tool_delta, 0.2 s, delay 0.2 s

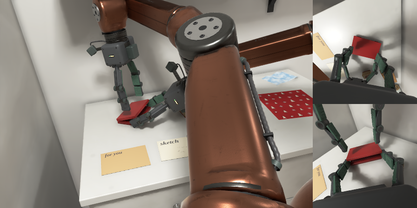R -78 405 680, -80 53 30, 35 0 94, 109. L -106 353 689, 11 99 -4, 35 0 94, 85. Camera 1282, -4 48 87, 100 8 0

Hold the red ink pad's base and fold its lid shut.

R499500501500500500496 L499500517500500500471
